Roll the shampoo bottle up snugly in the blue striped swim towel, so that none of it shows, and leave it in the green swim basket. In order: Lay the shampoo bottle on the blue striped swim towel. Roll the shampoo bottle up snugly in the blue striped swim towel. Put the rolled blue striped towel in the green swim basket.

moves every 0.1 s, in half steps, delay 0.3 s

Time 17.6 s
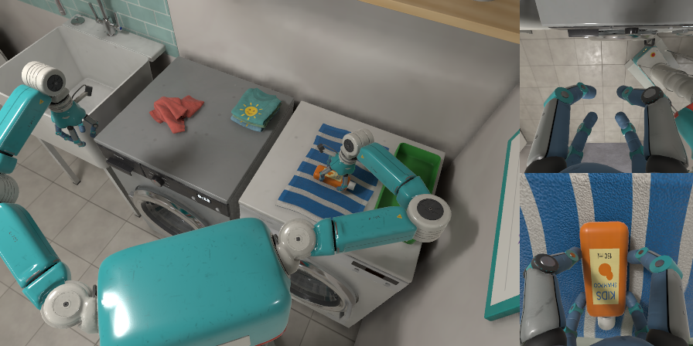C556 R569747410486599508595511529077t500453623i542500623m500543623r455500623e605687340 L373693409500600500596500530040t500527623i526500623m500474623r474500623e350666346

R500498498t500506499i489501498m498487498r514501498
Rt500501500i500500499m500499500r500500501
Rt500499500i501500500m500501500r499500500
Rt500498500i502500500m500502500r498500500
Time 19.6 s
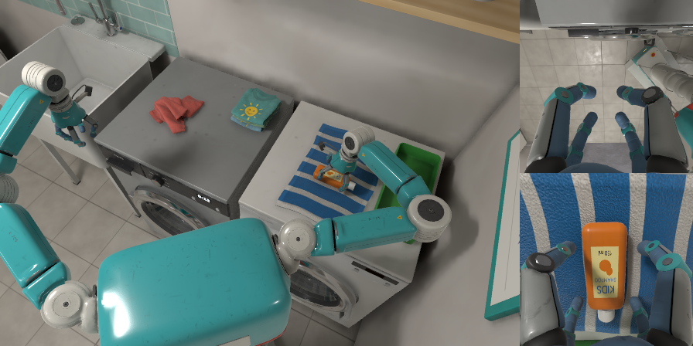C556 R569742410486599508595511529101t500443623i557500623m500557623r443500623e605686340 L373693409500600500596500530040t500527623i526500623m500474623r474500623e350666346

R465444509
R445446512
R442452515
R449460511
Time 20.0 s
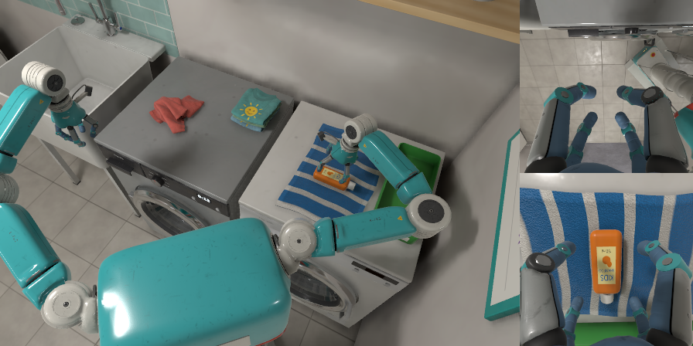C556 R565730411486599508595511529101t500443623i557500623m500557623r443500623e604685343 L373693409500600500596500530040t500527623i526500623m500474623r474500623e350666346

R467474506
R486486503
hold
hold
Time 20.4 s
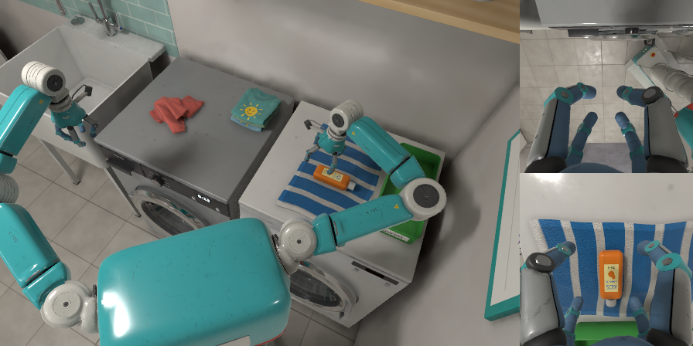C556 R554722414487599508595511529101t500443623i557500623m500557623r443500623e602681351 L372693409500600500596500530040t500527623i526500623m500474623r474500623e350666346

hold
R500498498
R496498499498502500500
R488498502498506500500
R481496506496512503500
R473494507496516503500
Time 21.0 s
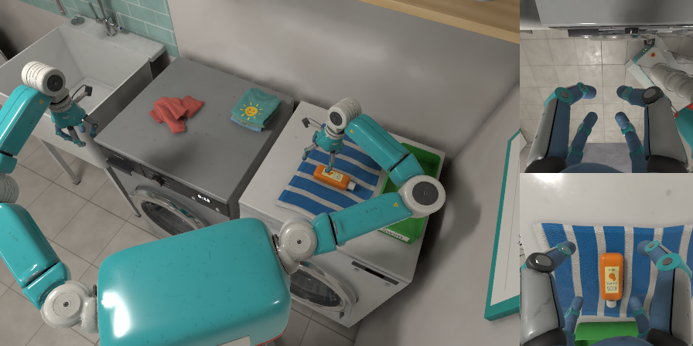C556 R553721414486599507595511528101t500443623i557500623m500557623r443500623e601680352 L373693409500600500596500530040t500527623i526500623m500474623r474500623e350666346

R465492509494522503500
R459492510492526503500
R451492511492530503500
R445492510491536504500
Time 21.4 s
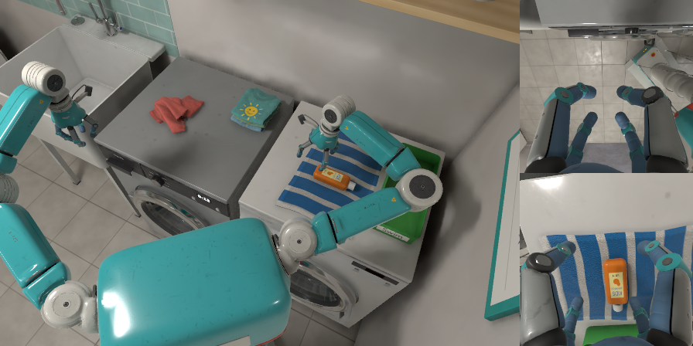C556 R548721416485599506598513516101t500443623i557500623m500557623r443500623e599677356 L373693409500600500596500530040t500527623i526500623m500474623r474500623e350666346

R439490509489540504500e469468540
R436490508488544502500e463462541
R432488507488548500500e457460543
R430492505487550498500e453462543
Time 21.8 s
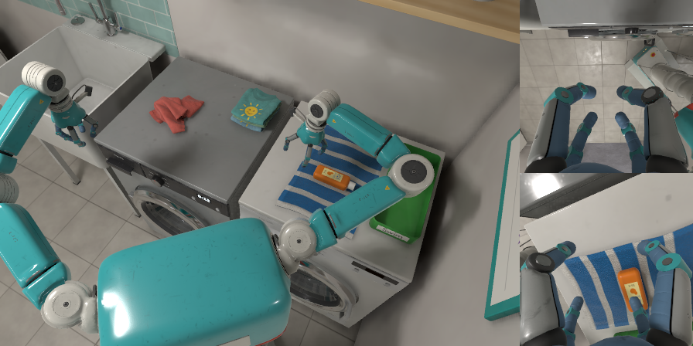C556 R536719419484599502598516489101t500443623i557500623m500557623r443500623e594672365 L373693409500600500596500530040t500527623i526500623m500474623r474500623e350666346

R429492503487554498500e448460540
R429494499487556496500e446458537
R430494497489560494500e441458533
R432494494489560494500e438458530
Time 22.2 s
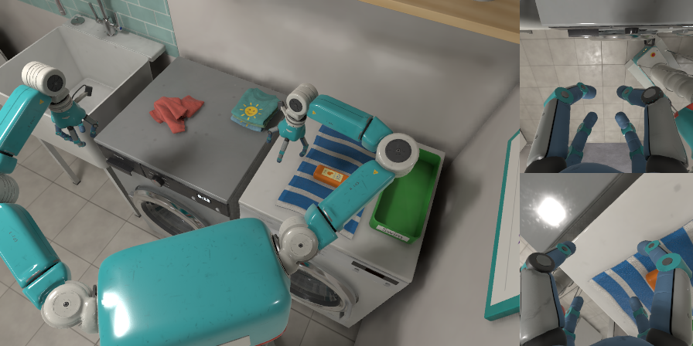C556 R521718420485599498587512453101t500443623i557500623m500557623r443500623e584663374 L372693409500600500596500530040t500527623i526500623m500474623r474500623e350666346

R434496494491560494500e437460524
R436496494492562491500e435460520
R442498493494560491500e435462514
R446498492496558491500e437464510
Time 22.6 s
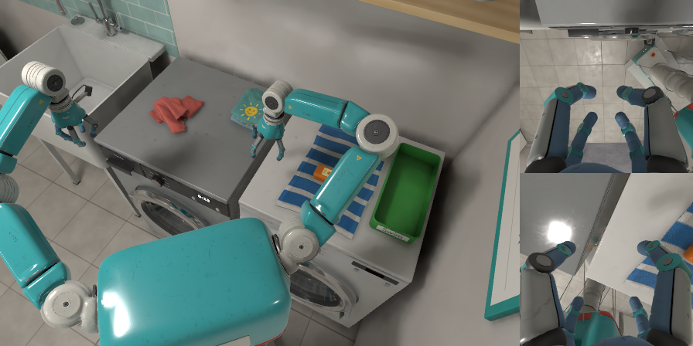C556 R506717420488599496558503419101t500443623i557500623m500557623r443500623e570654380 L373693409500600500596500530040t500527623i526500623m500474623r474500623e350666346

R450500491499558492500e438468505
R453500490499554492500e442470503
R460502491501550492500e445474500
R464500492501546494500e451478497
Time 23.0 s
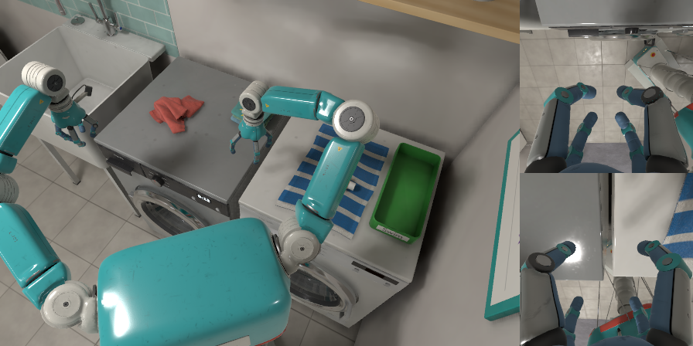C556 R494718418494600496518497402101t500443623i557500623m500557623r443500623e556646383 L372693409500600500596500530040t500527623i526500623m500474623r474500623e350666346

R470500493501540496500
R475500495503534495500
R481502495503528495500
R485500497502522498500
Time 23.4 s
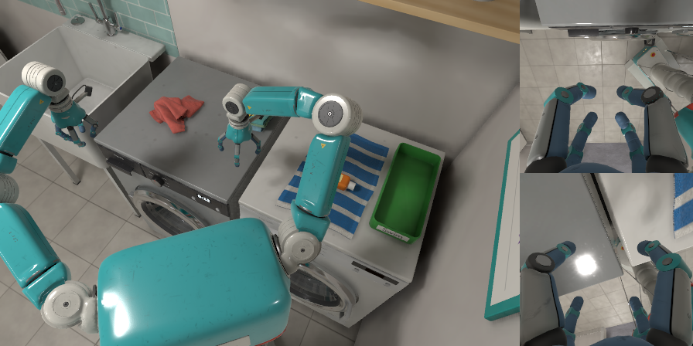C556 R485718417497600498483497401101t500443623i557500623m500557623r443500623e545641383 L372693409500600500596500530040t500527623i526500623m500474623r474500623e350666346

R491498496502516498500
R495498497
R498498498500504500500
hold
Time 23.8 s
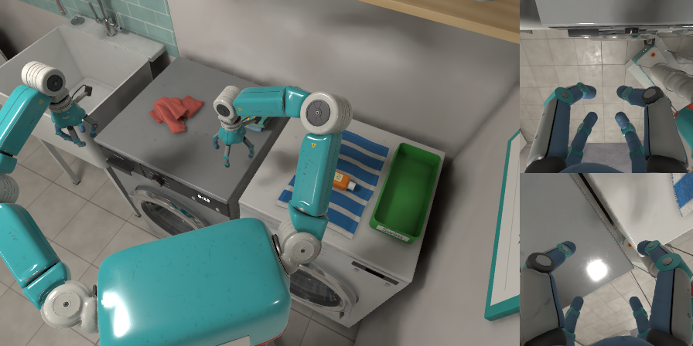C556 R482719417500600499466499406101t500443623i557500623m500557623r443500623e540639382 L372693409500600500596500530040t500527623i526500623m500474623r474500623e350666346

R502496498500500500500
hold
hold
hold
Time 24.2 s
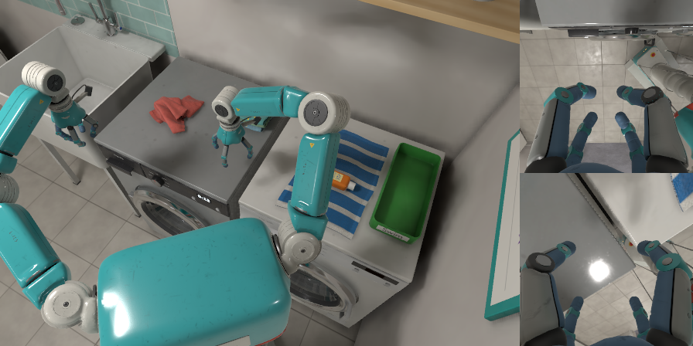C556 R482719417500600499465499406101t500443623i557500623m500557623r443500623e539639382 L372693409500600500596500530040t500527623i526500623m500474623r474500623e350666346

B499500496
B496500486
B492500470
R503496495 L504494497 B488500455
